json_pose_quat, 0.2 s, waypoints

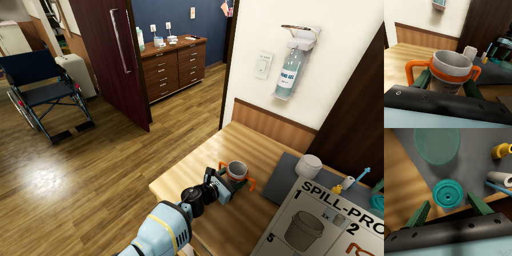R 361 -732 57, 1 1 -100, 86 50 1, 89. L 533 -239 62, 46 -88 -10, -89 -46 1, 65. Base. Camera 154 -12 623, 77 -11 -63, -14 -99 0
{"right": {"position": [0.361, -0.732, 0.057], "rotation": [0.004, 0.498, 0.867, 0.006], "gripper": 0.089}, "left": {"position": [0.533, -0.239, 0.062], "rotation": [0.350, 0.637, -0.382, 0.570], "gripper": 0.065}, "base": [0.000, 0.000, 0.000]}

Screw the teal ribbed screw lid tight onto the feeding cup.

{"right": {"position": [0.361, -0.731, 0.039], "gripper": 0.086}, "left": {"gripper": 0.055}}
